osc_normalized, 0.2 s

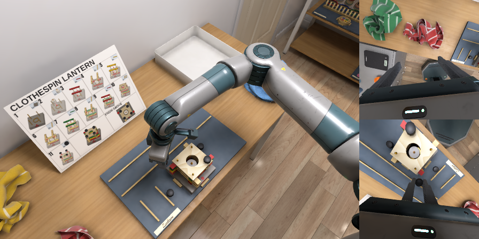R 604 -219 114, 0 1 -100, -15 99 1, 25. L 677 245 304, 0 0 -100, 0 -100 0, 128. Base. Camera 444 99 898, 18 -52 -83, -93 -37 3

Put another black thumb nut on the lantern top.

[-0.131, -0.080, 0.068, -0.002, -0.006, 0.486, 1.00, 0.000, 0.000, 0.000, 0.000, 0.000, 0.000, -1.00, 0.000, 0.000, 0.000]
